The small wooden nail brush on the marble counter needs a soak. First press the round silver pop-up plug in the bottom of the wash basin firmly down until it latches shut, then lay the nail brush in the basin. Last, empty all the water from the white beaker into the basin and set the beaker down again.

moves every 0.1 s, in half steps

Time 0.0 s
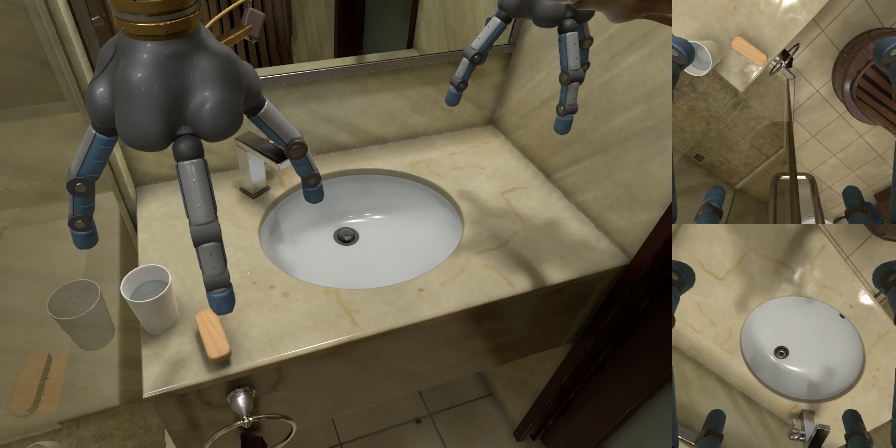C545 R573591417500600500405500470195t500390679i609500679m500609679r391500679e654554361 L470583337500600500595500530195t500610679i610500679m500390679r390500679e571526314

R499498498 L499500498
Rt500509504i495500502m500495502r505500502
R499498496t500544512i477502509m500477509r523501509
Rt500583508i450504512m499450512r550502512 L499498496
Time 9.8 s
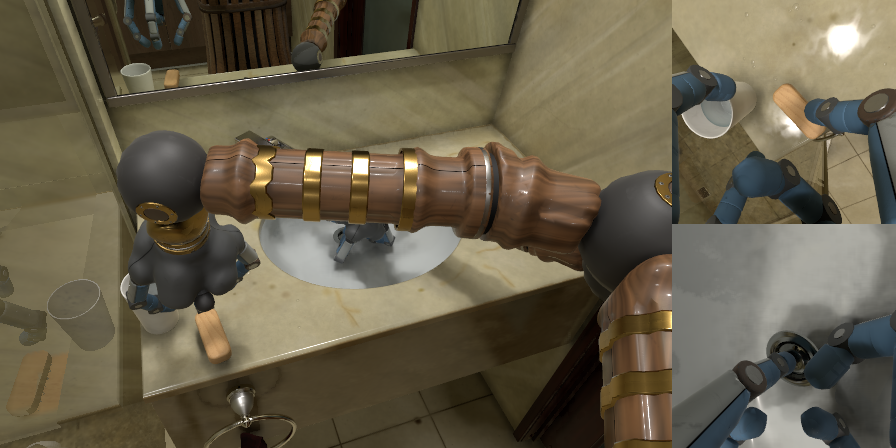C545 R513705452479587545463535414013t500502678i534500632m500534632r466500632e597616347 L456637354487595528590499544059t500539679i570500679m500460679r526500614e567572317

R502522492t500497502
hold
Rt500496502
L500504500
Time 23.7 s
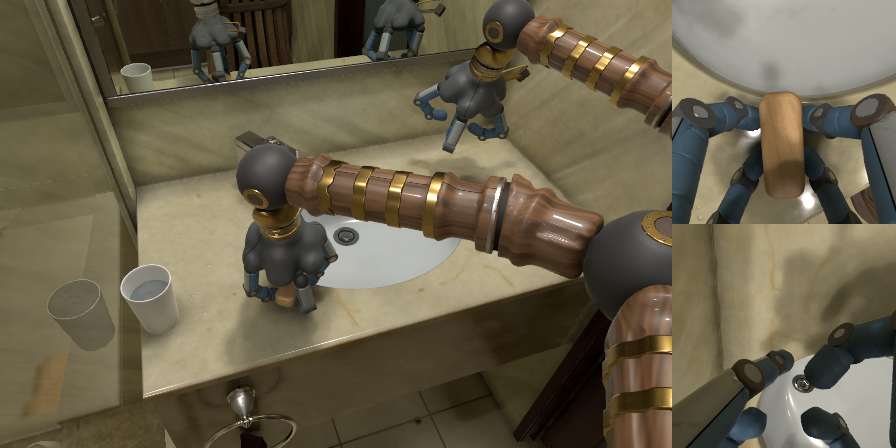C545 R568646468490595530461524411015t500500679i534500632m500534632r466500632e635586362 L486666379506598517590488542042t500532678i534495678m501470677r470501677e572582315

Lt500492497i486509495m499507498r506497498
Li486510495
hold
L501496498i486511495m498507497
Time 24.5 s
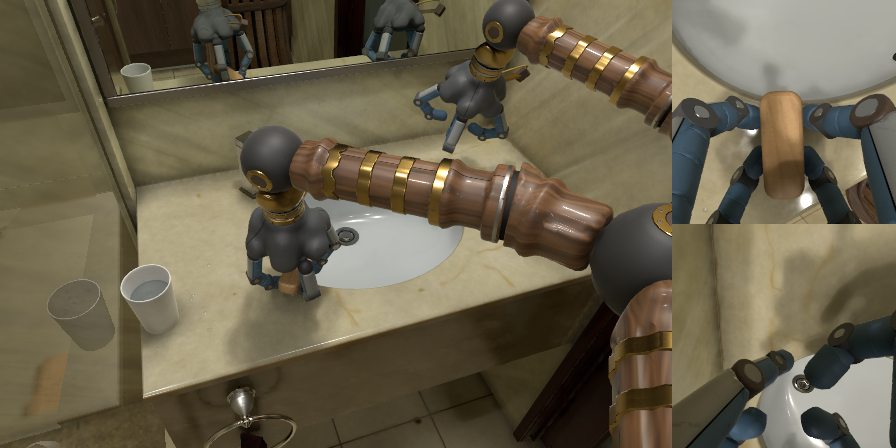C545 R568646468490595530461524411015t500500679i534500632m500534632r466500632e636586362 L488661382505598517589488543042t500532679i534496679m502470677r470501677e573579315

L552488578500488500500e493500504
L553500580500486500500e488508507
L553510580500486500500r505496497e481514509
L553516580502488501500
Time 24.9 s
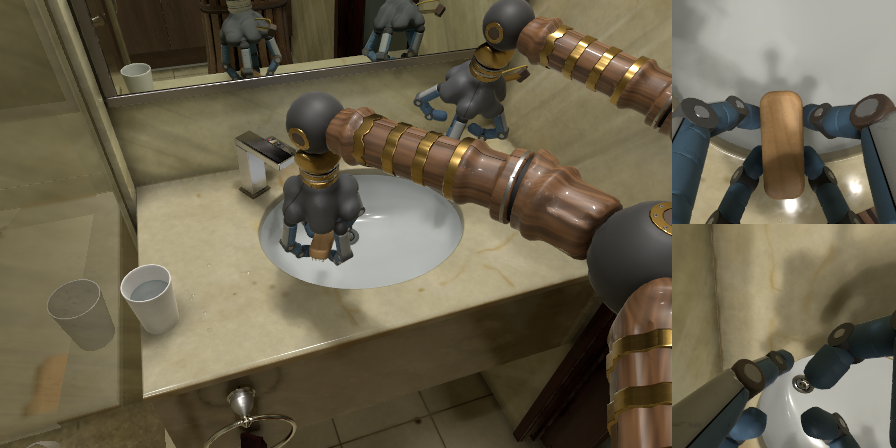C545 R568646468490595530461524411015t500500679i534500632m500534632r466500632e635586362 L501660402503599516584489553042t500532679i534496679m502470677r471501677e571579316

L550530576504488499500
L546544568504490499500
L544560561502492499500
L537572553502492499500t501491496m497505498r504496499e453548514
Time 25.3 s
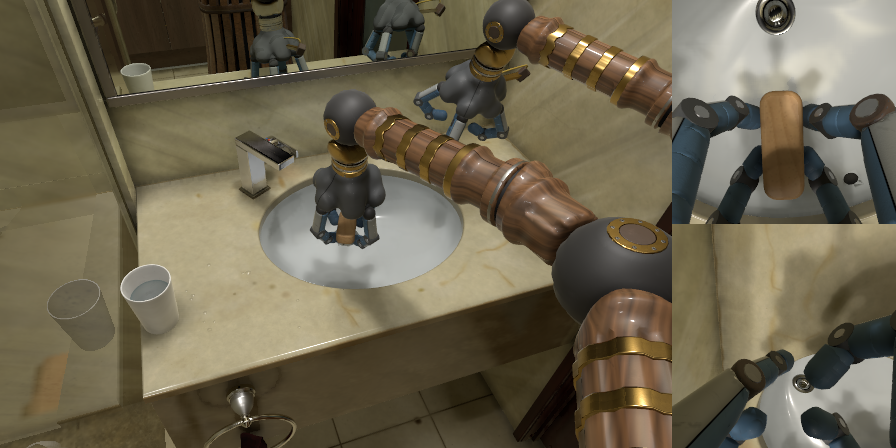C545 R568646468490595530461524411015t500500679i534500632m500534632r466500632e636586362 L512670418502599516580489559042t500532679i534496679m502470677r471501676e566587318

L533580546502492499500e449550511
L531582539504494499500e447554513
L525582531504494499500e445552510
L519576522
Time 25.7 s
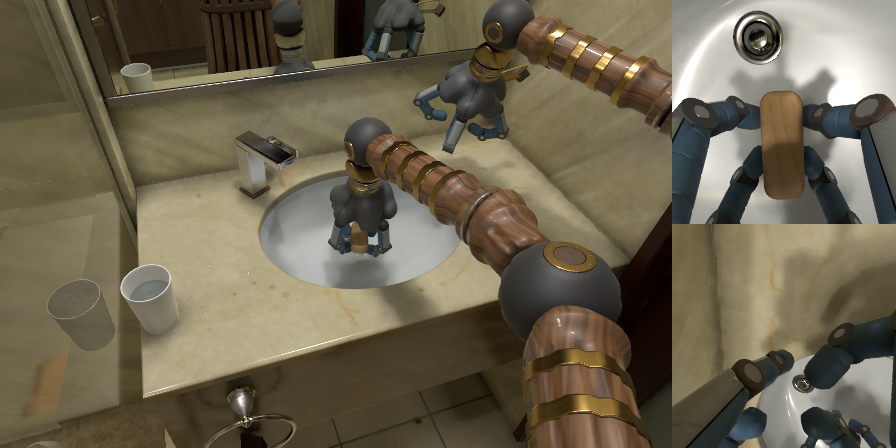C545 R568646468490595530461524411015t500500679i534500632m500534632r466500632e636585362 L519688428501599516576489564042t500532679i534496679m502470677r470501677e556597320

L508564510
L500552500
L497536495
L499522496t501490496i485511493r504495498
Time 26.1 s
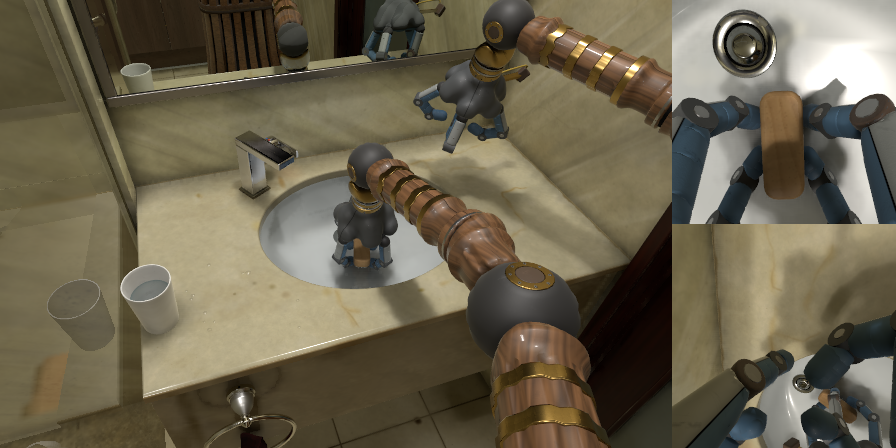C545 R568646468490595530461524411015t500500679i534500632m500534632r466500632e636585362 L520700430501599517576488564042t500532679i534496679m502470677r470501677e551604320

L497510497
hold
L499498496
hold
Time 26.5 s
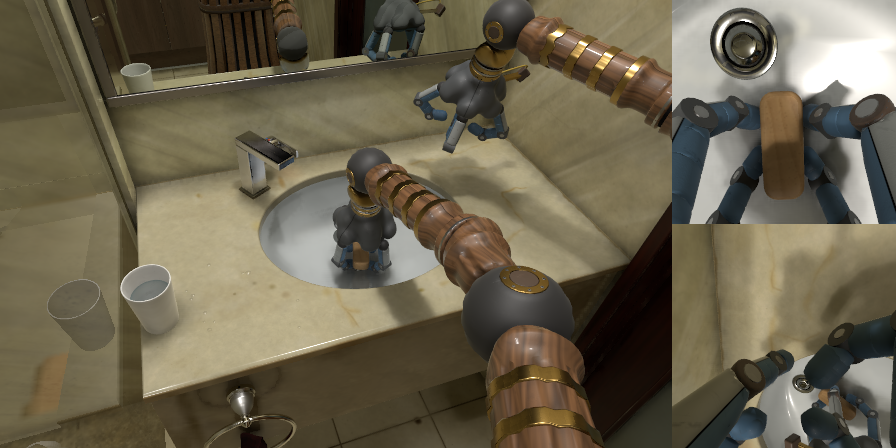C545 R568646468490595530461524411015t500500679i534500632m500534632r466500632e636585362 L520702430501598517576488564042t500532679i534496679m502470677r470501677e550605320

Lt501493497i489508495m497504498r503496499
Lt500498499i496503499m499501500r501499500
Lt500501500i501500500m500499500r499500500
Lt500501500m500499500r499500500
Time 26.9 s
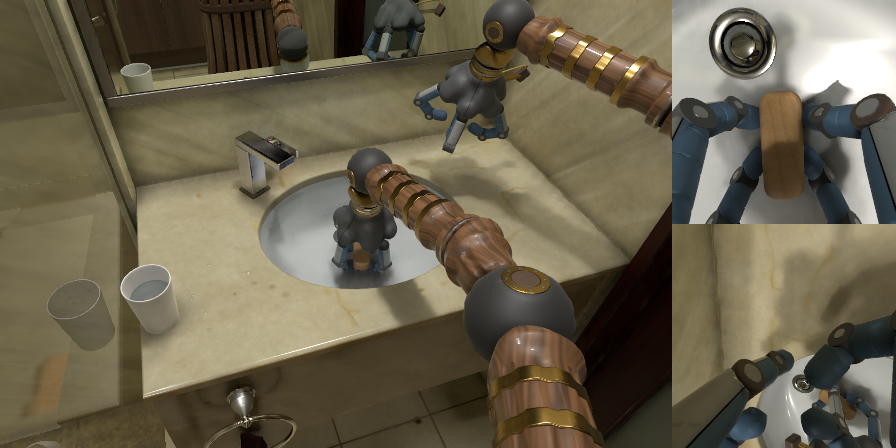C545 R568646468490595530461524411015t500500679i534500632m500534632r466500632e636585362 L520702430501598518576488564044t500533679i535495679m502469677r470501677e550605320

Lt500502500i502501500m500498500r498499500
Lt500502500i502501500m500497500r497499500
Lt500506500i505502500m499493500r493499500
Lt500512500i510504499m499488501r486499501
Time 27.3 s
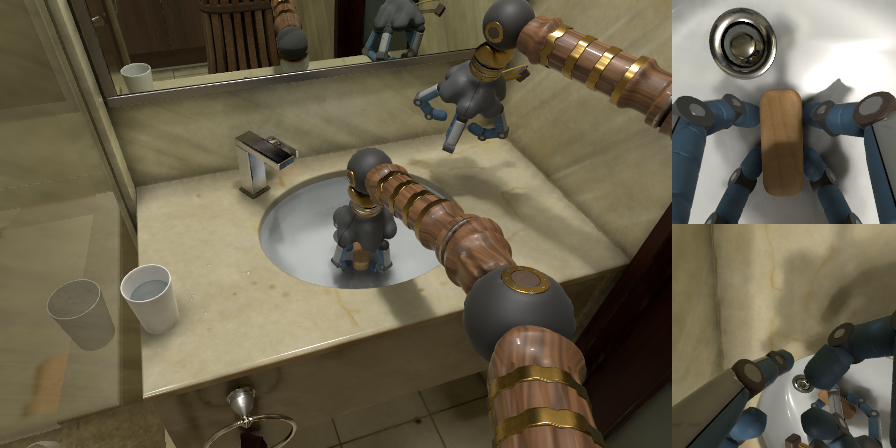C545 R568646468490595530461524411015t500500679i534500632m500534632r466500632e636585362 L520702430501598518576488564051t500536679i538496679m502466678r467501677e550605320

Lt500509500i508504500m498490501r484499502
Lm499493501r483499502
Li501501500r485499503
Lm499498500r486499503
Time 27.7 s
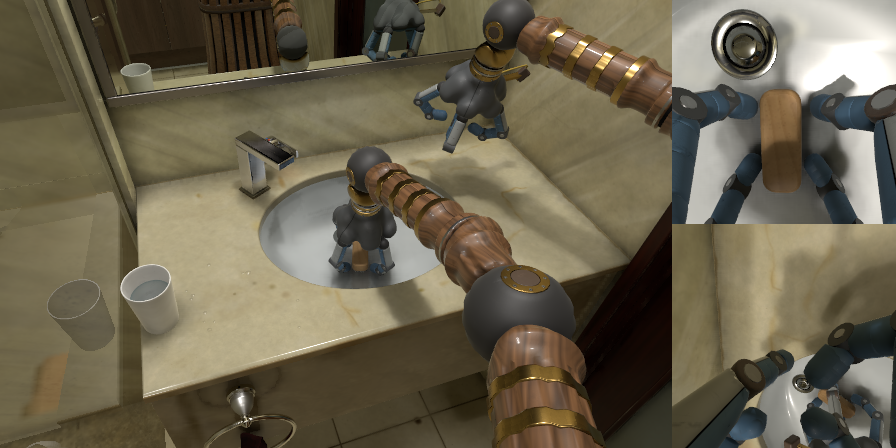C545 R568646468490595530461524411015t500500679i534500632m500534632r466500632e636585362 L520701430501598518576488564070t500545679i545500679m501456679r457500676e550605320

Lr486499503
Lr486499504
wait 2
Lr487499504
L502504494t500502500i503500500m500498500r484498504
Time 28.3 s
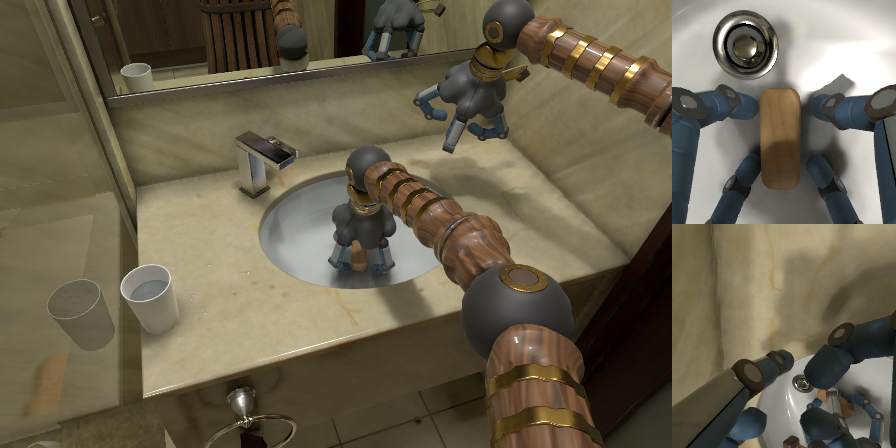C545 R568646468490595530461524411015t500500679i534500632m500534632r466500632e635585362 L520701430501598517576488564071t500545679i545500679m500455679r455501677e549605320

L500486492t500508500i508500500m500492500r477498504
L499460489t500513500i514500500m500487500r470498503
L494430484499502502500t500515500i515500500m500485500r469499500e522464502
L483406477497508503500r493501498e522450504
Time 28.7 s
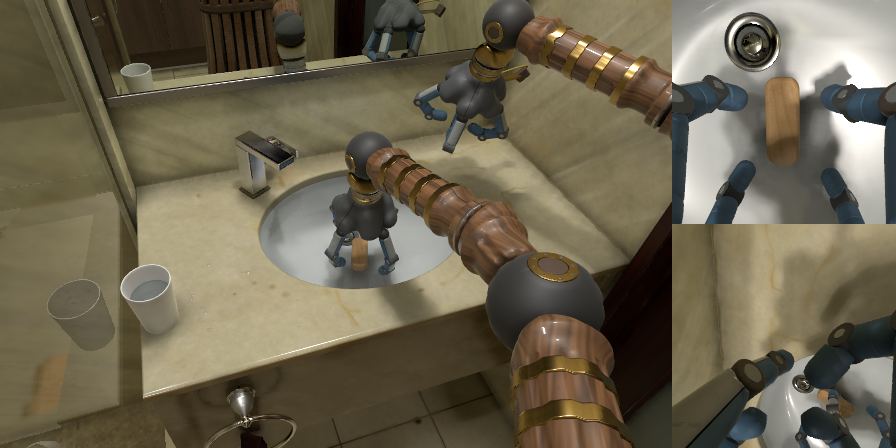C545 R568646468490595530461524411015t500500679i534500632m500534632r466500632e636585362 L519690428501599517577488563099t500560679i559500679m500441679r424499680e555600320

L466406464492516506500r507501498e512454503
L450418454489524510500r514501499e503464505
L442432447487530511500e497472505
L438442444485532510500e490480506
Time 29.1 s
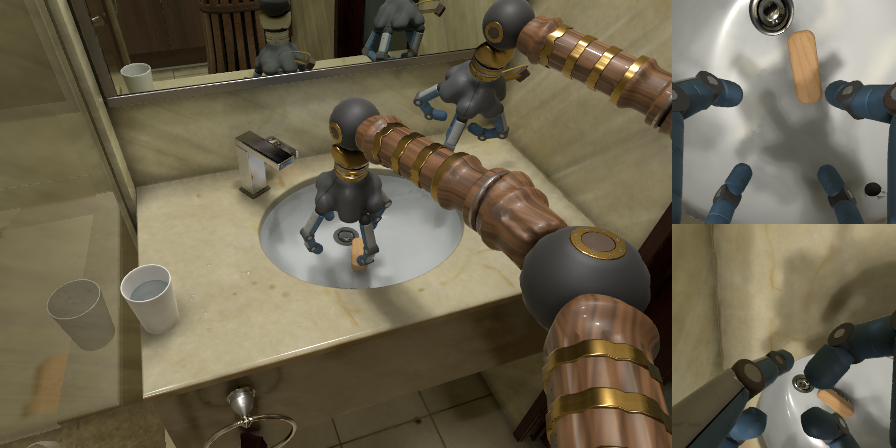C545 R568646468490595530461524411015t500500679i534500632m500534632r466500632e635585362 L508673418497599510588498547105t500563679i562500679m500438679r436500679e561590319

L434444443485532510500e488484505
L434446443485532510500e486484507
L433446443484532512500e486484507
L429446442484532512500
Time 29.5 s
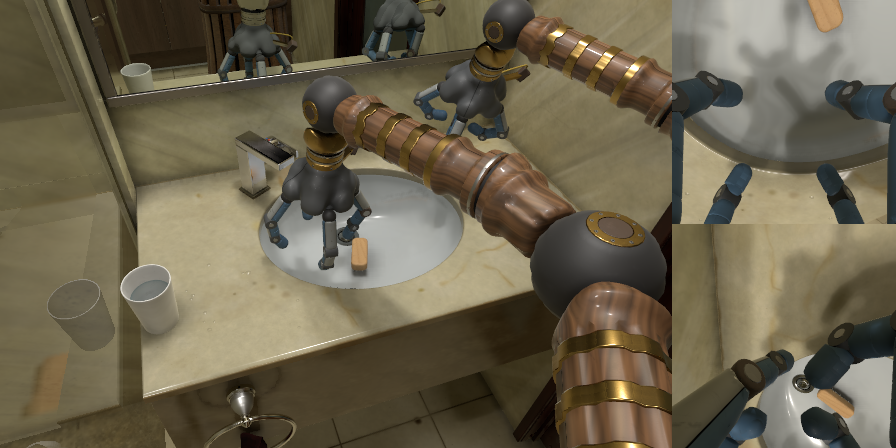C545 R568646468490595530461524411015t500500679i534500632m500534632r466500632e636585362 L495663407491600502596508526105t500563679i562500679m500438679r437500679e562585319

L427446441484532512500
L422448442484532512500
L420450441485532510500e480490507
L418452441487530511500e479486509
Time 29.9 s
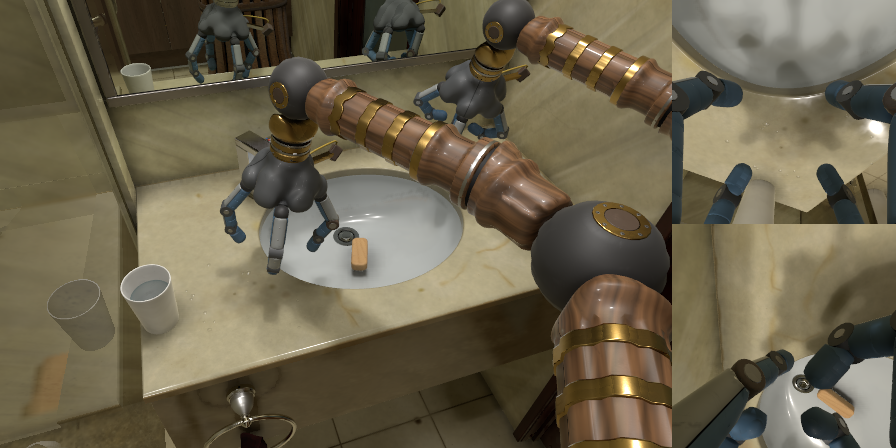C545 R568646468490595530461524411015t500500679i534500632m500534632r466500632e636585362 L476650393482598495598518497105t500563679i562500679m500438679r437500679e561583320

Re484496500 L418452441487528511500
L418452443487526511500
L416452444487526509500
L418458443487528509500
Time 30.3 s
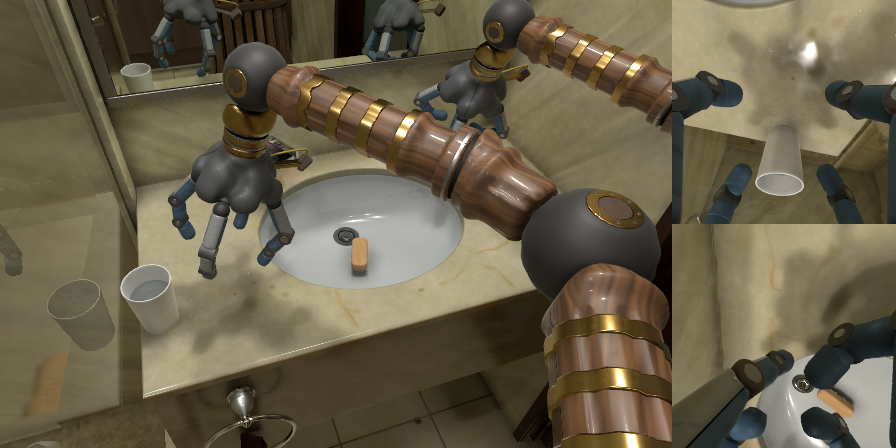C545 R568646468490595530461524411015t500500679i534500632m500534632r466500632e636585362 L458640380474596491594523474105t500563679i562500679m500438679r437500679e559580321

L420456443489528510500e477496508
L420456443489526511500e475496508
L432462451489522510500e475498508
L450472464492516506500e480498505
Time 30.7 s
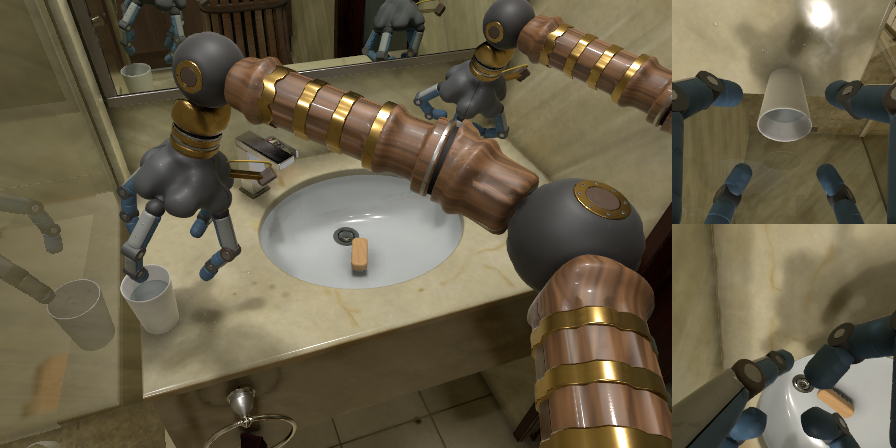C545 R568646468490595530461524411015t500500679i534500632m500534632r466500632e636585362 L442632369466593489585526455105t500563679i562500679m500438679r437500679e555578322

L471484478495508505500
hold
hold
L501498498
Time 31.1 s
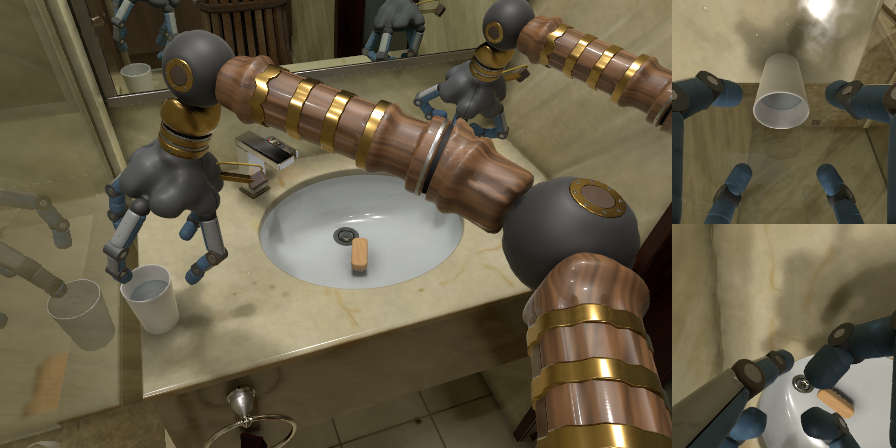C545 R568646468490595530461524411015t500500679i534500632m500534632r466500632e636584362 L440631368464593488584527453105t500563679i562500679m500438679r437500679e554578322

L499498498
L493514496
L485532496
L478550496501502498500
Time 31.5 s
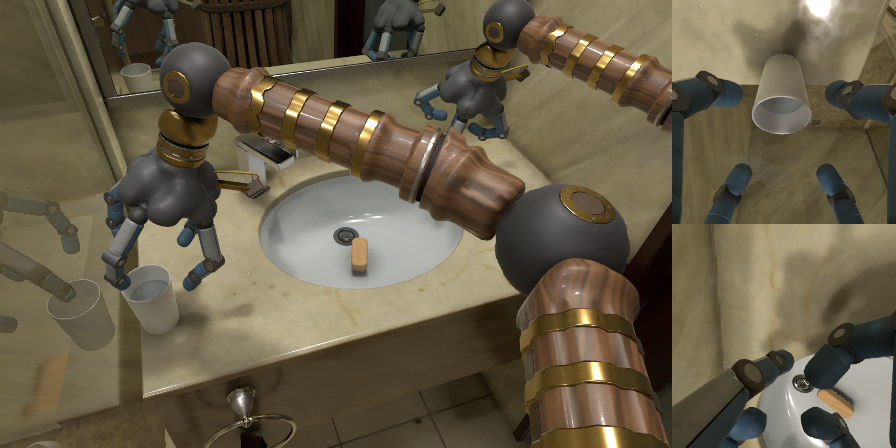C545 R568646468490595530461524411015t500500679i534500632m500534632r466500632e636584362 L437635368464593488584527453105t500563679i562500679m500438679r437500679e553580322

L476564496e478528504
L483568495
L493560496502500501500
L499548496
